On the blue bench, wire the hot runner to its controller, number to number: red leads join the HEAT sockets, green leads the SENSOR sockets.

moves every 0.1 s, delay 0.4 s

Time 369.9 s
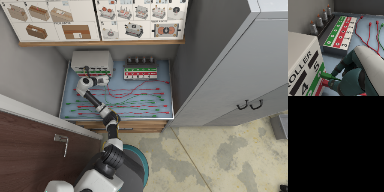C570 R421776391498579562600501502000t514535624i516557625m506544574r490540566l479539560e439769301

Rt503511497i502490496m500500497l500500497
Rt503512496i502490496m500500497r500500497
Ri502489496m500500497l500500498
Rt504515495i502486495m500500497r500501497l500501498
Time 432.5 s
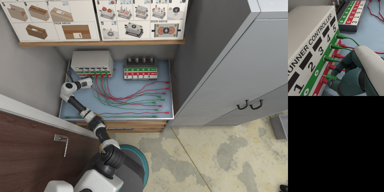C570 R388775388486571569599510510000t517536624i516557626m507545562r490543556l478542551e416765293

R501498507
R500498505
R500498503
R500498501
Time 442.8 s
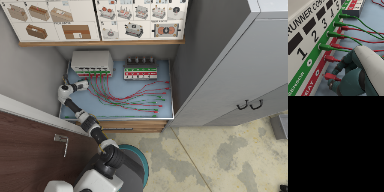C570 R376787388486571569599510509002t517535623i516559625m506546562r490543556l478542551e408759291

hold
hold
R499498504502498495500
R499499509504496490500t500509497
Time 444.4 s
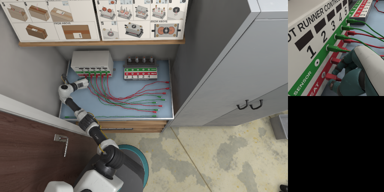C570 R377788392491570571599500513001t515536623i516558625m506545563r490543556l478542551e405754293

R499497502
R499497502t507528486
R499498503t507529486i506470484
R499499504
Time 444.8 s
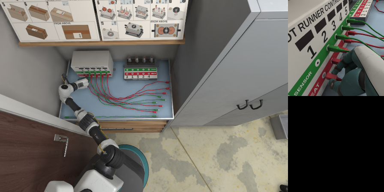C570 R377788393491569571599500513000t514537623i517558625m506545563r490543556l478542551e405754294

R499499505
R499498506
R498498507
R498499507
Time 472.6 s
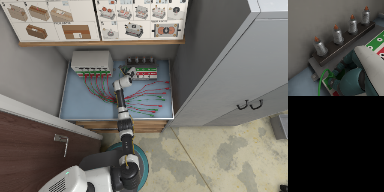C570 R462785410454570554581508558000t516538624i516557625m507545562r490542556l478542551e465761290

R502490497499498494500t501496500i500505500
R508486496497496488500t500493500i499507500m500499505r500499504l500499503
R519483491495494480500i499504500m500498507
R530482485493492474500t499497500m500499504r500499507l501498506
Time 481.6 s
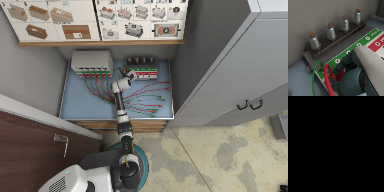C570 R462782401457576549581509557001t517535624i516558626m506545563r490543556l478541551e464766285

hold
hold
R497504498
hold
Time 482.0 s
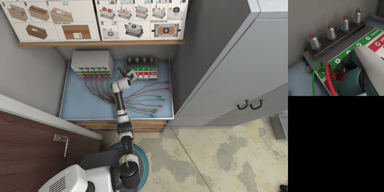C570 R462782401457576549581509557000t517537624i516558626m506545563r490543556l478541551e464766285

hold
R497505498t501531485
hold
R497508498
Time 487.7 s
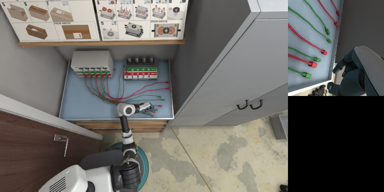C570 R509780318562569463552499585010t515529624i515565625m507543574r490540566l478539560e470790254

hold
R499498499
hold
R495504500
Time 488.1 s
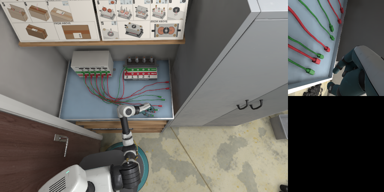C570 R510782317563567461552500585010t515529624i515565625m507543574r490540566l478539560e470791250

R489513502501499500500
R485524503
R485530502
R489528501
R494519500
R498509500
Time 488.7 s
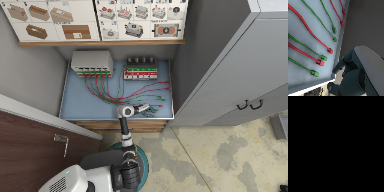C570 R507785318564567462551500586010t515529624i515565625m507543574r490540566l478539560e468791249

hold
hold
hold
Rt501499501
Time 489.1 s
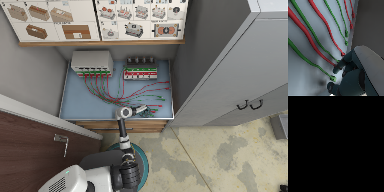C570 R504796318564567462551500586010t515529624i515565625m507543574r490540566l478539560e465792244

R501499498
R504499498
R508499497
R511499496
R514499495
R512499496
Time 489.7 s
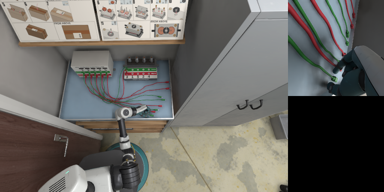C570 R504796318564567462551500586010t514529625i515565625m507543574r490540566l478539560e465792243

hold
Rt501499500
Rt501498500
hold
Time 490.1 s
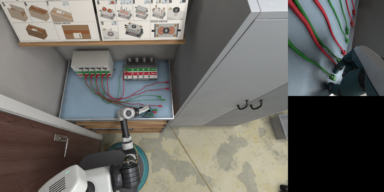C570 R509796317564567462551500586009t515530625i515565625m507543574r490540566l478539560e470793243

hold
hold
Rt502497500
hold
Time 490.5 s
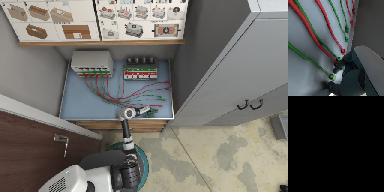C570 R509796317564567462551500586009t515530624i515565625m507543574r490540566l478539560e471793243

hold
R499500499t500502501i500495500
Rt500503501
Ri501495500
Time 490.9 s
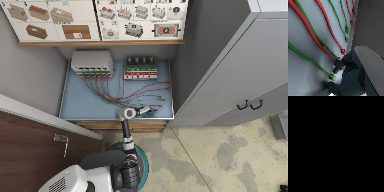C570 R510796317564567462551500586009t515530624i515565625m507543574r490540566l478539560e471793243

R500498499t501505500i501493500
R499492500t501506500i501493500
R498483503502500502500t500506500i501493500
R495471512506502507500t500507498i501492497l501500499
R491463522509504512500t502519492i504479491m500500498r500500497l501501498
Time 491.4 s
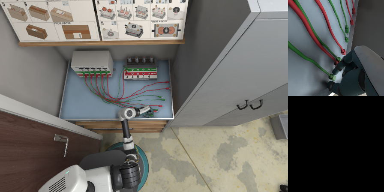C570 R509796317564567462551499586006t514532625i515562626m507543574r490540566l478539560e471793243

R487461532512505515500t504531485i507468483m500500497l501500497
R485465539514506517500t504534483i506467481m500500497r500500497
R484470543514506517500i505465480m500500497r500500497l500500497
R483474545514506517500i507466481m500500497r500500497
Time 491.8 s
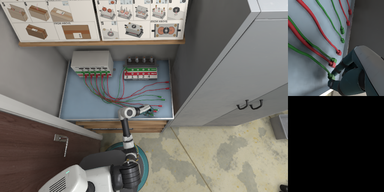C570 R509791319561571464552499585000t515535625i516558627m507543574r490540566l478539560e471792247

R482478546514506517500t506533483m500500497r500500497l501501498
R482481547515506517500t507533483m500500497r500500497l501501498
R482484547515505517500
R482487547515505517500m500500497r500501497l500500498
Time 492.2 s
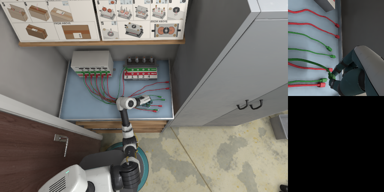C570 R503778334540588474559496581000t514537624i516557626m507543570r490540563l479539557e471784266

R481489547515505518500
R481491547515506518500m500500497l500501498
R481493548515506518500
R481496548515506517500m500501498r499501499l500501499
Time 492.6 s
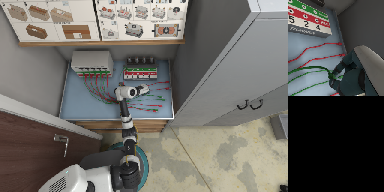C570 R495771355517598490567496575000t514537624i516557626m507544567r490540559l479540554e470774279

R481499547516506518500
R481501547516506518500
R482505547516507519500r500502499
R482510546517507519500
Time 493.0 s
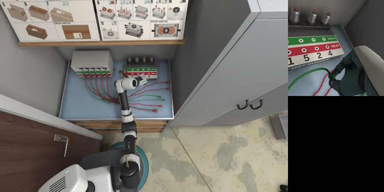C570 R487768375492599510573499568000t514537624i516557626m507544564r490541557l479541552e471765287

R485516537516506518500
R488519527513505515500
R493516515509503509500
R496511505
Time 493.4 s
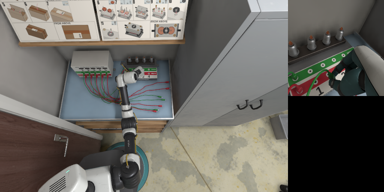C570 R479768396469590532578505562000t514537624i516557626m507545563r490542556l478541551e471758292

R498505500502500501500
R499502498
hold
hold
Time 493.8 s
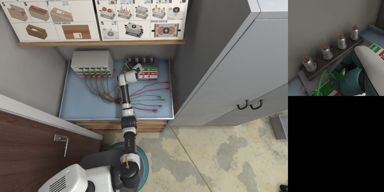C570 R474775409455575549581511558000t514537624i516557626m507545563r490543556l478541551e471757293

hold
R499504499505501501500
R499509500509501502500
R498511499
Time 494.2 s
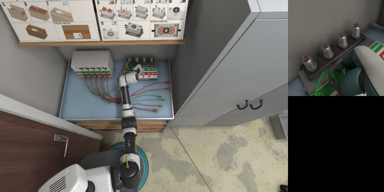C570 R473776410454574550581511558000t514537624i516557626m507545563r490543556l478541551e471758292

R499505499
R499504499501500500500
R499505499
R499505499t507533483
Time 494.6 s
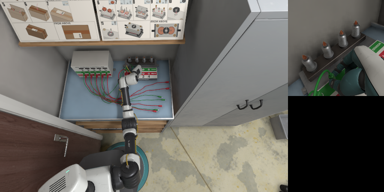C570 R473779410454570554581509558000t514537624i516557626m507545563r490543556l478541551e471761290

R499506498
hold
hold
hold
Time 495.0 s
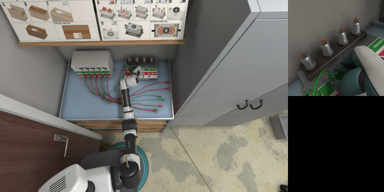C570 R473781410453568556581507558000t515537624i516557626m507545563r490543556l478541551e472763289

hold
hold
hold
R498503499500500499500
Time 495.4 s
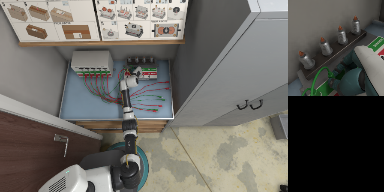C570 R473782410453568556581507558000t517538624i516557626m507545563r490543556l478541551e472763289

R498504499
R498506498500500499500t503532484
R497508498500500499500
R497510498500500498500
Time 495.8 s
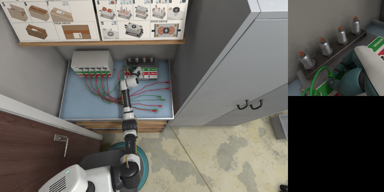C570 R473782410453568557581507558000t517538624i516557626m507545563r490543556l478541551e472763289

R497511498501500498500
R497513498
R497515498499500499500
R497517499t500532484
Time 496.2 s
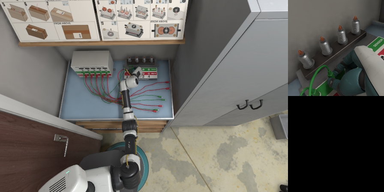C570 R473783410455568558581505558000t518537624i516557626m507545563r490543556l478541551e472764288

R497519499
hold
hold
R497513499500500498500
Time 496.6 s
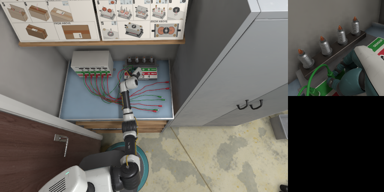C570 R473784410456567560581501558000t520537624i516556626m507545563r490543556l478541551e471765288

R497513498502500496500
R496514498503500496500
R496515498502500497500
Rt500533483
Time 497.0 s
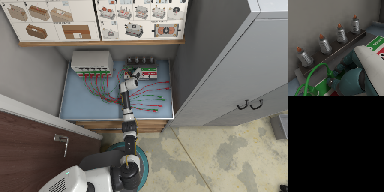C570 R473785410456567560581501558000t520537624i516556626m507545563r490543556l478541551e471765287

hold
hold
R498504500499500500500t499518493i503482492
R498497500500500500500t500499500i500499500
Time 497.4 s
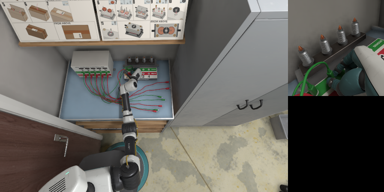C570 R473786410460565564581492558000t520537624i516556626m507545563r490543556l479541551e471768285

R498494500t500498500i500502500
R498493500t500496500i500504500
R499487500496500502500t499495500i499506500m500500502r500499502l500499502
R499481500492500503500t497495500i499506499m500497504r500496504l501497503
R499481500493500503500t496497500i499503500m500499507r500499505l500498505
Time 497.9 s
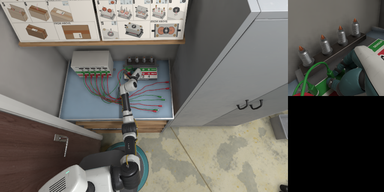C570 R473785410460565564581492558001t520535624i516557626m507545563r490543556l478541551e471768285

R499488499t497500500m500500504r500499503l500499503
Ri500499500m500500503r500501504l500500502
R500496499m499500502l501500502
Rt499500500r500501503
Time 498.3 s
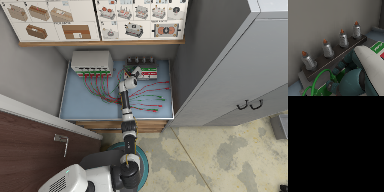C570 R473781410458568560581498558008t518530624i515563625m507543566r490541559l479539553e470766287

Rm500500502r500500502l500500502
Rm500500502l500500502
Rt500505500i501495500m500501504r500499502l500500502
R499499498
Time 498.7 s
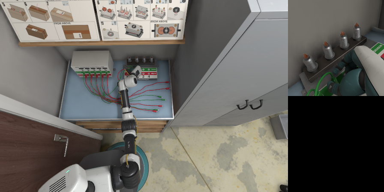C570 R473779410458569559581500558008t516530624i515563625m506543570r490541563l479539557e470764288

Rt500505500i500495500
Rt500504500i500495500
Rt500504500i501495500
Rt500504500i501495500
R499499499t500502499i501497499
